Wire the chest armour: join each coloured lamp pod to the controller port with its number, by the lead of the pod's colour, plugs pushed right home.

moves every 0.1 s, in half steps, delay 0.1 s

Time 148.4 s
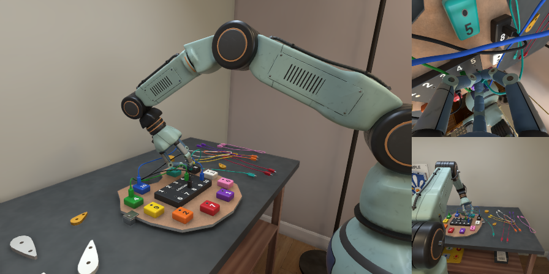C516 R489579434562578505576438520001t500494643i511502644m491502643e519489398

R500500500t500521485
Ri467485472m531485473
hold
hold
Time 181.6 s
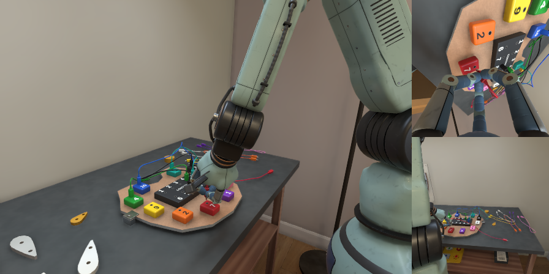C516 R505579390481583552470444578002t500494643i511502644m491502644e551447368

Ri463490469m534489472
Ri464490470
Rm533490473
Rt501513492
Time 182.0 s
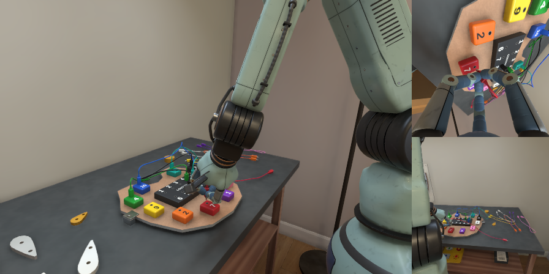C516 R505579390481583552470444578002t500493643i511502644m491502644e551447368

Rt501513492i464491470
Rt501513492
hold
Rt501512492
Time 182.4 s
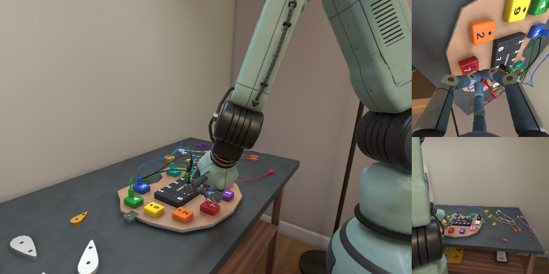C516 R505579390481583552470444578002t500493643i511502644m491502644e551447368

hold
hold
R500512502508500499500t501512493m534490473
R501524504514500498500t501512493m534490472
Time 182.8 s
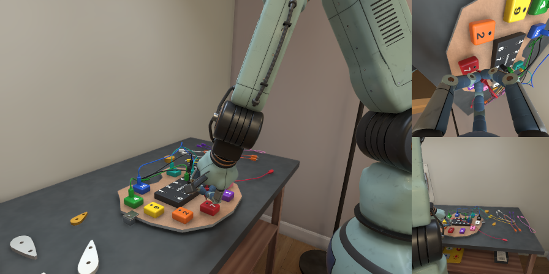C516 R505579390481583553470444577002t500493643i511502644m491502644e551447368

R501524506i463491469
R501516506t501512493m533491474
R503512504t501512493i464491470
R502512498t501511493
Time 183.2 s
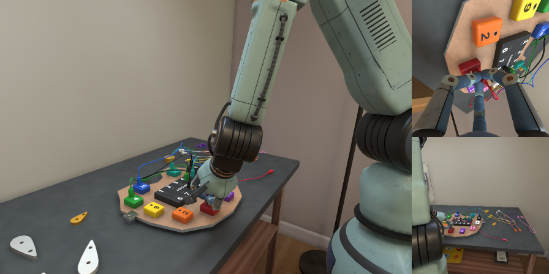C516 R506583391482580557470440574002t500494643i511503644m490502644e545451366

R502514498t501510494m533491475
R500512500t501509495i465490471
R498512502t501508495
Rt501508495
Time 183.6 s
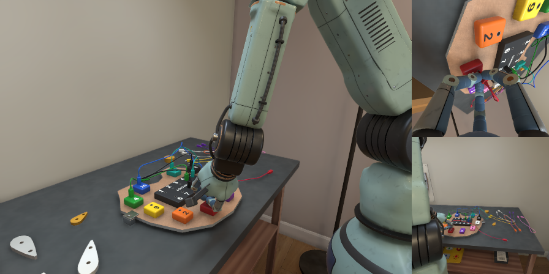C516 R506584391482580558470440574002t500495643i510504644m490504644e544452366

Rm533491475
Rt501507496
Rt501507496
Rt501507496
R498508502i465490472m533491476
R498514500t501506496
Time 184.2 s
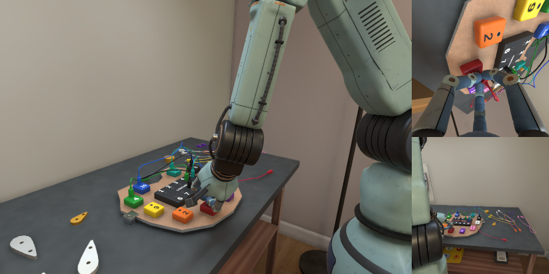C516 R506584391482580558470440574002t500495643i510504644m490504644e543452366

R498520500
R498522500t500516488i472485478m528485478
R498518500i471485477m529485477
R500518500i470484476m530484476
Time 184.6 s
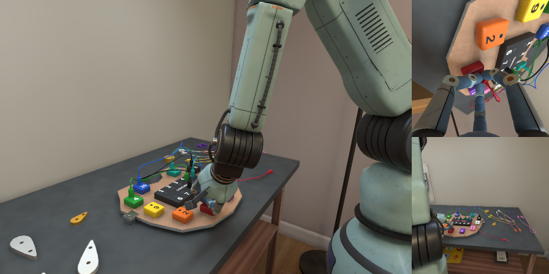C516 R506586391482579558470439574001t500497642i511505644m490504644e542453366

Rt500515488i469483474m531484474
Rt500516487i468483472m532483472
Rt500516487i467482471m532482471
Rt500517487i466482470m533482470
hold
Rt500517487
hold
Rt500513491i472485479m527485479
R498508500t500505497i489494494m510494494
R498500500t500499500i501500500m499500500
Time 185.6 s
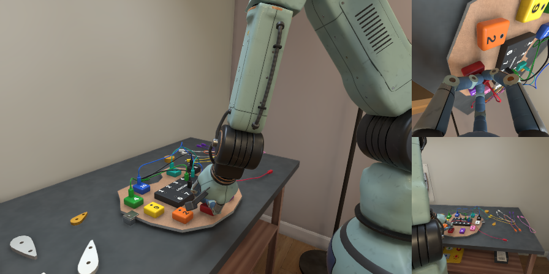C516 R506586391481579558470439574001t500498640i511505644m490505644e542453366

R500500500t500497500i502501500m498501500
Rt500497500i502501500m498501500
R498498502
R500490500t500499500
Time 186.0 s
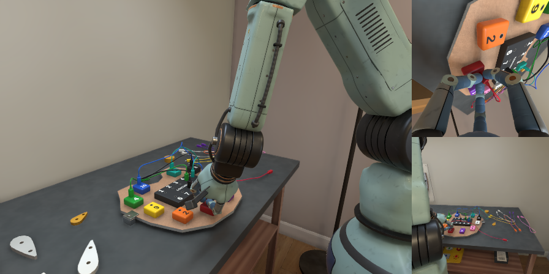C516 R506586391482580557470440574006t500495641i513506645m488506644e542453366

R505470489
R509448479500500498500m500501500
R514430484499492492500t500497501
R518422500496484484500t500492503i501502501m499502501
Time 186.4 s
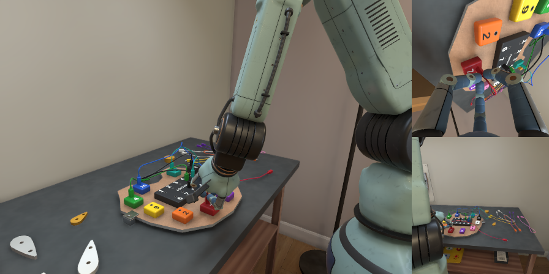C516 R507579389482580557469440574007t500494641i514506645m487506644e549449366

R523428519493480479500t500490504i502502501m498502502
R527440537493476475500t500492504i502502501m497502502
R530452544493476475500t500495502i502502501
R531458546495476475500t500497502
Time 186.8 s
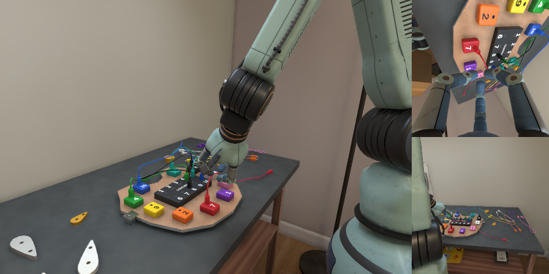C516 R512563393486585550448451570018t500484645i515508646m485509646e574439370

R531466548495474475500t500498501
R533474552492472473500
R534482554492472473500
R533486552494474473500
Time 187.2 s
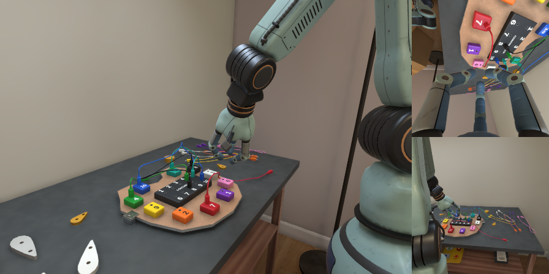C516 R520557404493590543428466560021t500482647i516509646m484509646e584437370

R531492552494474473500
R533498552494472471500
R533500550494472473500
R533502550492472473500
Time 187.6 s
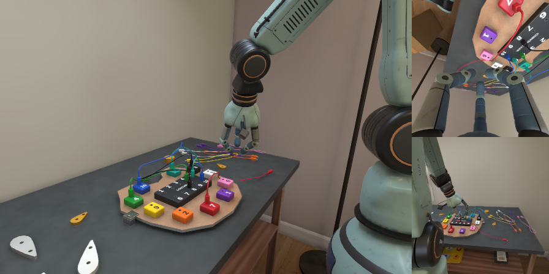C516 R527555415503592538412484545021t500481647i516509646m484509646e584437369

R531502550492472473500
R531504550492472473500
R531506548494474473500
R531508548494474473500
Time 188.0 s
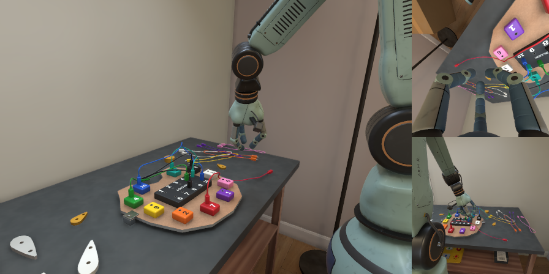C516 R534556426514593534404505527021t500481647i516509646m484509646e579438372

R531508548494472473500
R531510548492472473500
R531512548492472473500
R531518548494474473500
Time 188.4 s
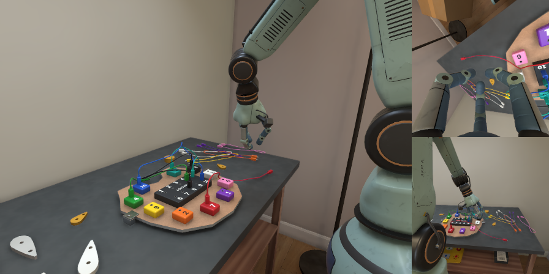C516 R541558436526591533403526506021t500481647i516509646m484509646e573440377

R529522549494474473500
R531528546492474473500
R530534544492472473500
R528540545495472475500
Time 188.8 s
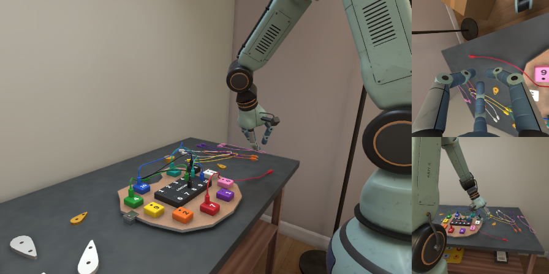C516 R548563447537587534411544485021t500481647i516509646m484509646e565445386

R528548543495474475500
R526554541494474473500
R526560543492472473500
R528564543493474475500
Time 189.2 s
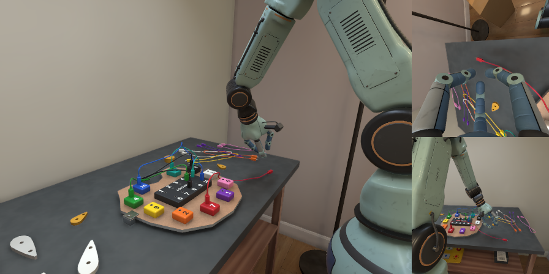C516 R554572455546581537425557468021t500481647i516509646m484509646e558450394

R527562535495478478500
R524554527498482484500
R516540516499490492500
R511526509
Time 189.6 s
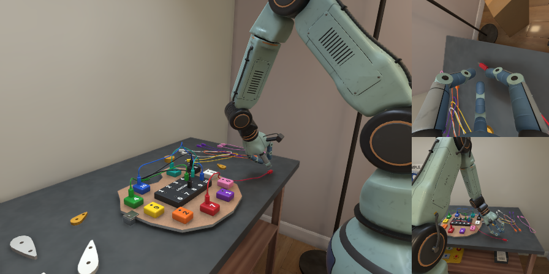C516 R560586463552575542442566453021t500481647i516509646m484509646e550461406

hold
hold
R500500500
hold
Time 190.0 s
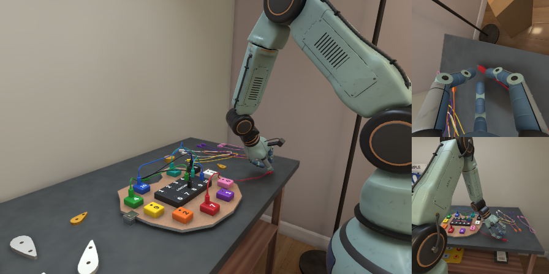C516 R561588464552575542443567452021t500481647i516509646m484509646e550462407

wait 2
R513510508500490500500
R524520517500480500500
R520526513498486500500
R509526507
